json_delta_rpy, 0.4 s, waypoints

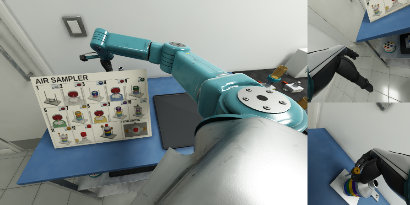R 658 -372 1002, -1 0 -100, 83 -56 0, 27, tips 15 25 124, 21 67 126, 4 68 126. L 364 196 892, -6 0 -100, -100 0 6, 96, tips 15 12 123, 21 -106 124, 4 -106 125. Base. Head -53 46. Camera 118 -64 1361, 42 -55 -72, -80 -61 0

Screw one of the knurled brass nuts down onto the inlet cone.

{"right": {"position": {"x": -1.6, "y": -1.2, "z": 0.0}, "rotation": {"roll": 0.2, "pitch": 0.0, "yaw": 46.3}, "thumb": {"thumb_x": 0.0, "thumb_y": 1.3, "thumb_z": 0.0}, "index": {"index_x": 0.0, "index_y": 1.2, "index_z": 0.0}, "middle": {"middle_x": 0.0, "middle_y": 0.2, "middle_z": 0.0}}, "left": {"position": {"x": 0.4, "y": -0.3, "z": 0.1}, "rotation": {"roll": 0.2, "pitch": -0.4, "yaw": 0.0}}, "base": {"forward": 0.1, "left": 0.1, "turn_left": 0.0}}
